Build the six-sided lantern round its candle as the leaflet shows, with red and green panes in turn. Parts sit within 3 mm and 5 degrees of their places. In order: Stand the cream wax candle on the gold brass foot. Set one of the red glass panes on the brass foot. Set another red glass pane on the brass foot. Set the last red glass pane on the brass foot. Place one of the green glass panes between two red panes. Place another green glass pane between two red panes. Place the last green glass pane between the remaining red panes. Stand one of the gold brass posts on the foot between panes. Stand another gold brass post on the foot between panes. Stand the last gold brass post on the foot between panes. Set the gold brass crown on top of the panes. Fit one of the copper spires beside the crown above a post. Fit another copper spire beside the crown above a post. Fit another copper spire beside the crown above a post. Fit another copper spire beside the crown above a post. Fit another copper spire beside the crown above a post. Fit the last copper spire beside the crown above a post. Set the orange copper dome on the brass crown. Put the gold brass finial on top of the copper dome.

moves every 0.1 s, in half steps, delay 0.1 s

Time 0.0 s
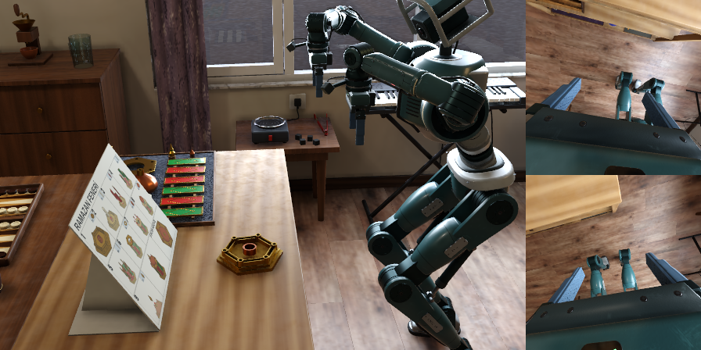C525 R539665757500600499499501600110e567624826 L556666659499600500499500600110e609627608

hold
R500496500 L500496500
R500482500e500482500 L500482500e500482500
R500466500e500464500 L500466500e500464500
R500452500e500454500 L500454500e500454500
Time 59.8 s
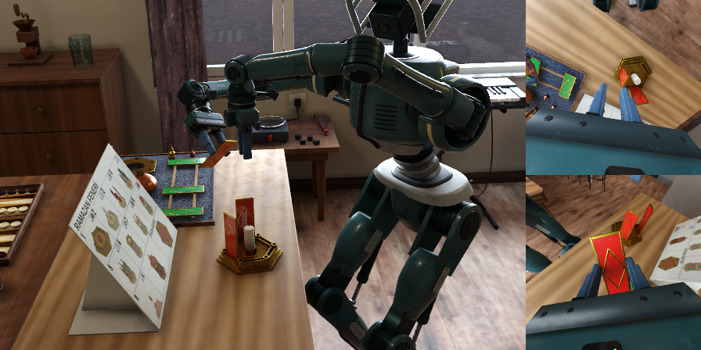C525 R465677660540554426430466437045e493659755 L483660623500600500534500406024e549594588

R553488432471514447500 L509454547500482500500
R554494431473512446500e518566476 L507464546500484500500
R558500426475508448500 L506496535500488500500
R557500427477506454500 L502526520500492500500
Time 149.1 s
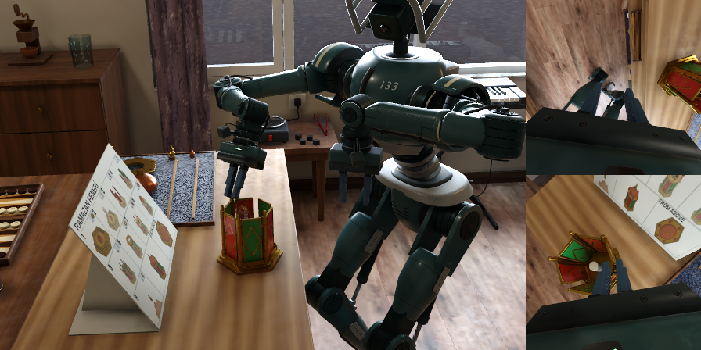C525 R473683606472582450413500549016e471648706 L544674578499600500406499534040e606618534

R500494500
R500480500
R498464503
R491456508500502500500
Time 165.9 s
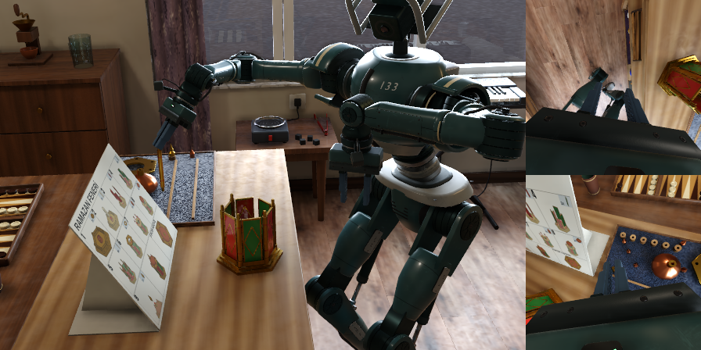C525 R425668657445576465446500584007e481641745 L544674578499600500406499534040e606618534

R623500472501474498500
R620500459501474498500
R617502447500474497500
R610502436500476497500e472498451
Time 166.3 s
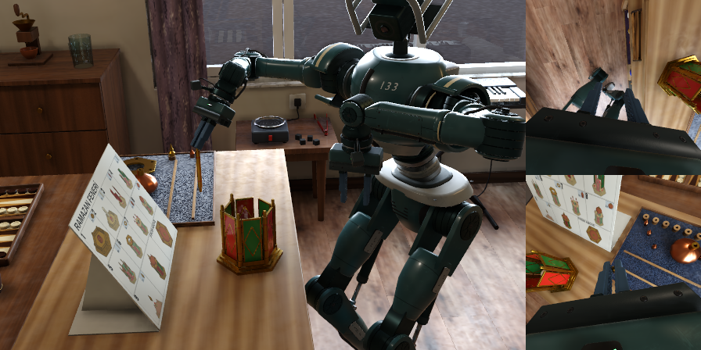C525 R451668651453577456431499573007e483640748 L544674578499600500406499534040e606618534

R603504426501480498500
R597506418500482500500
R590510413500482500500
R579514412500486500500
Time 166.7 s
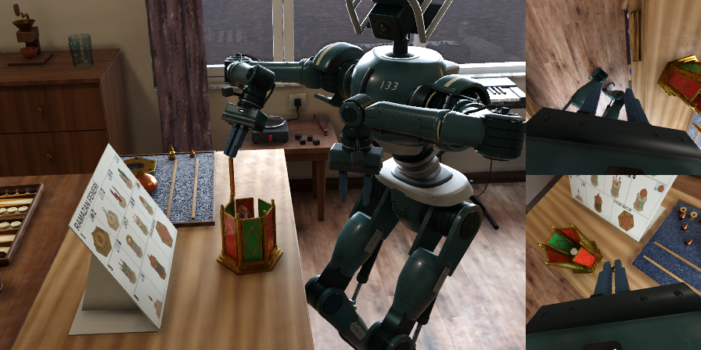C525 R474668635461577450421500561007e476641734 L544674578499600500406499534040e606618534

R569516414500488500500
R547520430500492500500
R527524450498494499500
R509526466
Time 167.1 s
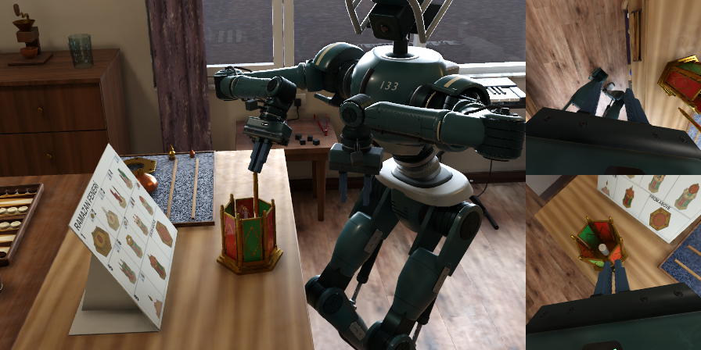C525 R488672617465577447416499554007e471644711 L544674578499600500406499534040e606618534

R497526478
R494516488
hold
hold
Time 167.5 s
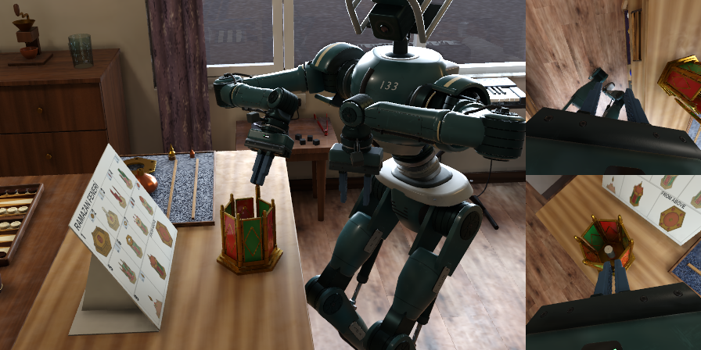C525 R488677612466577446415500553007e471647706 L544674578499600500406499534040e606618534

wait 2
R500500497
R499500494
R498502493
R498502493
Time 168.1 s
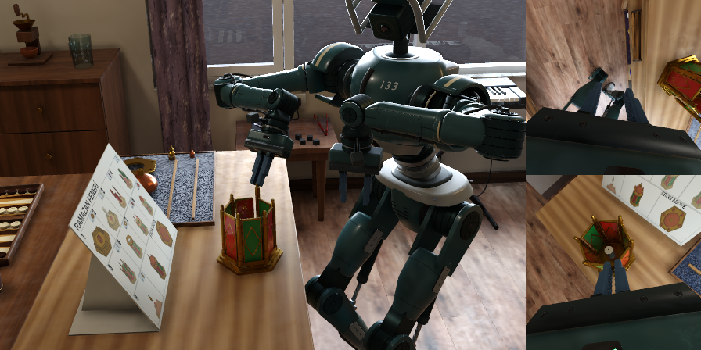C525 R488677611466577446415500553007e471647706 L544674578499600500406499534040e606618534

R498502493
R497502490
R498504493
R500506497
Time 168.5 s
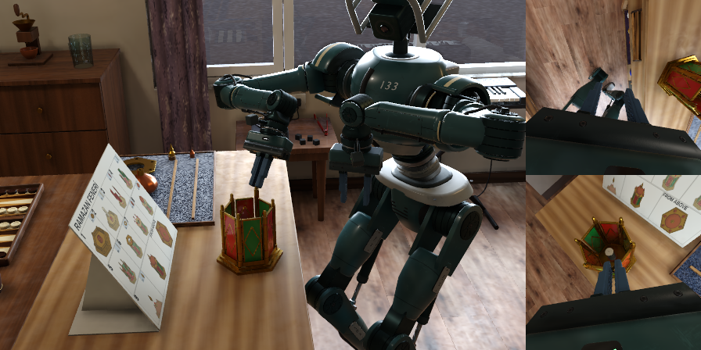C525 R488678610466577446415500553007e471648705 L544674578499600500406499534040e606618534

R500508500
R500508500
R500508500
R500510500
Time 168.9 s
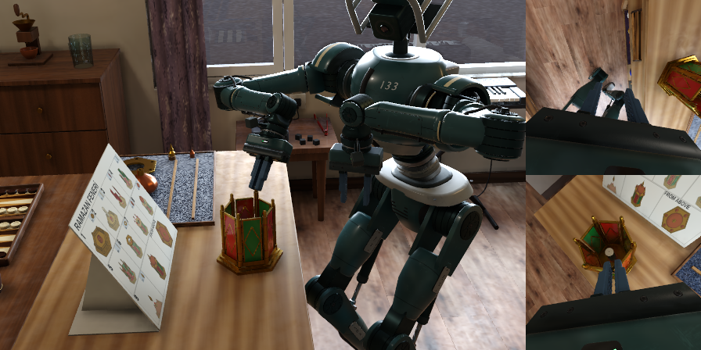C525 R487679609466577446415500553007e471648705 L544674578499600500406499534040e606618534

R500510500
R500510500
R500510500
R500510500
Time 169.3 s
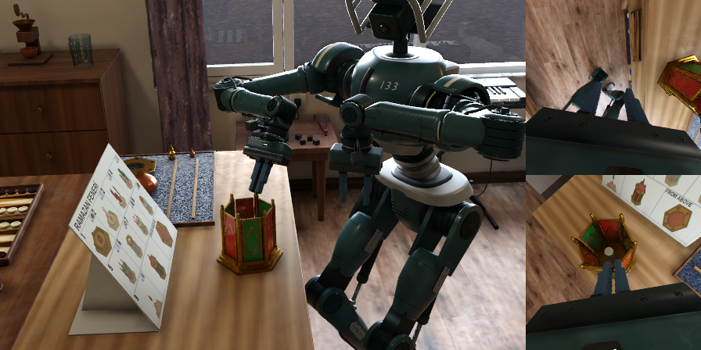C525 R487681609466577446415500553007e471650705 L544674578499600500406499534040e606618534

R500508500
hold
hold
R500500500
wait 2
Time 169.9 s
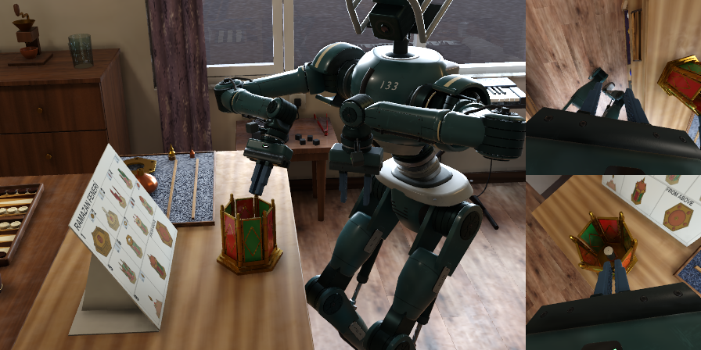C525 R487682609466577446415500553007e471650705 L544674578499600500406499534040e606618534

hold
R500500500500500500513
hold
hold
hold
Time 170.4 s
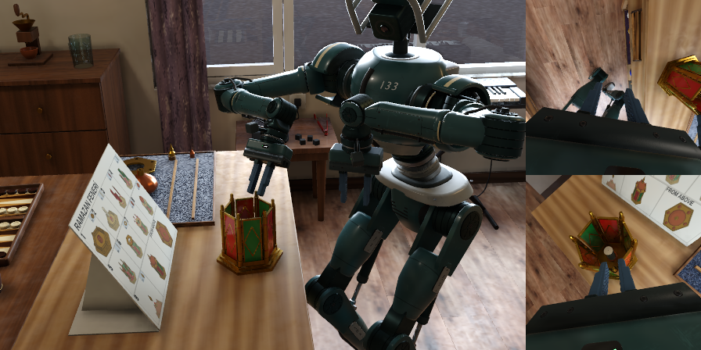C525 R487682609466577446415500553020e471650705 L544674578499600500406499534040e606618534

R500494500
R500478500
R498464503
R493462512502502501500
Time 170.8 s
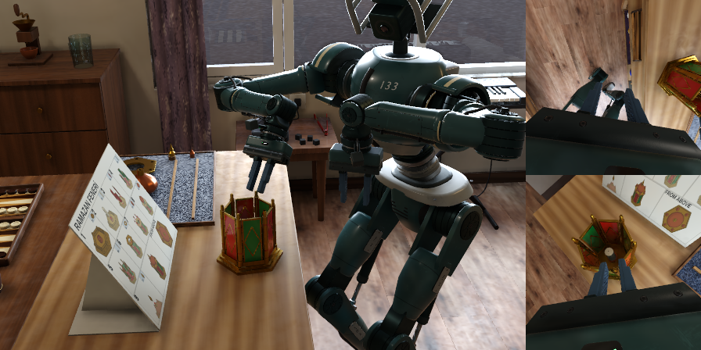C525 R487679609466577446415500553020e471649705 L544674578499600500406499534040e606618534

R477464530503508500532
R453472560504516498500
R434480585502522497500
R425492599502526497500
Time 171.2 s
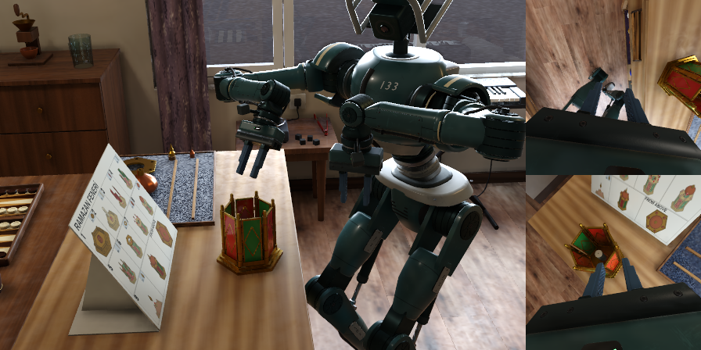C525 R480672619463578450420500560036e471644711 L544674578499600500406499534040e606618534

R422502604505530496500
R420510605505532496500
R420514605505536496500
R422516607505538494500
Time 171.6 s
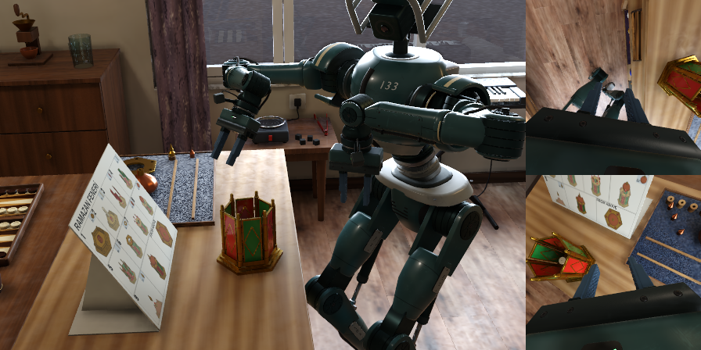C525 R464673642455580461435500576052e475642733 L544674578499600500406499534040e606618534

R422518607505538494500
R422518607504540495500
R423520605504542495500
R425522603503542492500
